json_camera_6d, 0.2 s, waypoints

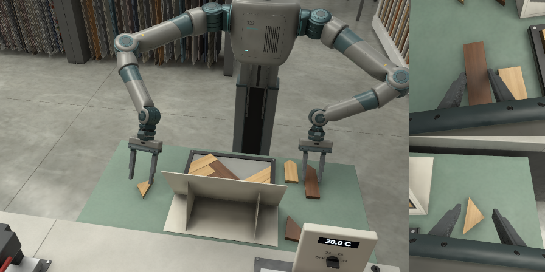R -258 173 1499, -15 98 15, -95 -19 24, 77. L 452 178 1552, -6 98 17, -99 -8 10, 54. Base. Camera 1953, 0 -79 -61
{"right": {"position": [-0.258, 0.173, 1.499], "rotation": [-0.263, 0.107, -0.959, -0.953, -0.186, 0.241], "gripper": 0.077}, "left": {"position": [0.452, 0.178, 1.552], "rotation": [-0.107, 0.160, -0.981, -0.992, -0.076, 0.096], "gripper": 0.054}, "base": [0.000, 0.000, 0.000]}

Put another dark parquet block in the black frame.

{"right": {"position": [-0.258, 0.173, 1.499], "rotation": [-0.263, 0.107, -0.959, -0.953, -0.186, 0.241], "gripper": 0.077}, "left": {"position": [0.452, 0.175, 1.549], "rotation": [-0.107, 0.159, -0.981, -0.992, -0.076, 0.096], "gripper": 0.049}, "base": [0.000, 0.000, 0.000]}
